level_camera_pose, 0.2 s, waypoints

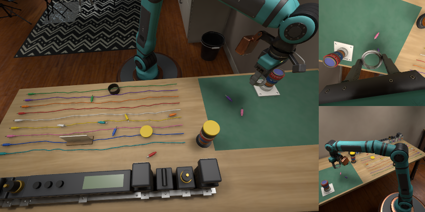R 380 484 415, 0 100 0, -86 0 -50, 59. Base. Camera 1432, -4 85 52, 100 5 0
R595621354500600500414500450059 B500500500

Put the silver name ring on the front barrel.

R612623364500600500421500439049
